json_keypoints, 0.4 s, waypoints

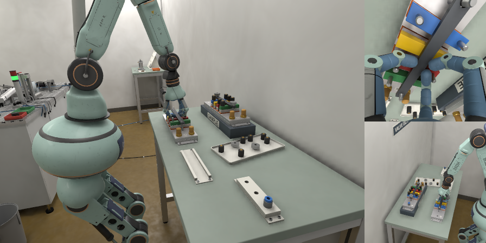R 331 40 60, 13 0 -99, 99 0 13, 17, tips 0 -22 132, 12 8 130, -11 8 130. Base. Camera 125 -886 390, 22 91 -35, 97 -25 -4
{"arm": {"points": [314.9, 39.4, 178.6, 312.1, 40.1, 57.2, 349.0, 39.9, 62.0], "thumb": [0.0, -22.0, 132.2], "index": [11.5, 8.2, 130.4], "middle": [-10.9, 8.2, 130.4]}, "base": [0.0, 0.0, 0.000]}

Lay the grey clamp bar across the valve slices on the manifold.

{"arm": {"points": [314.8, 39.4, 180.3, 306.4, 40.1, 58.2, 354.6, 39.9, 64.5], "thumb": [0.0, -23.5, 132.2], "index": [20.1, 11.8, 132.5], "middle": [-19.6, 11.9, 132.5]}, "base": [0.0, -0.1, 0.000]}
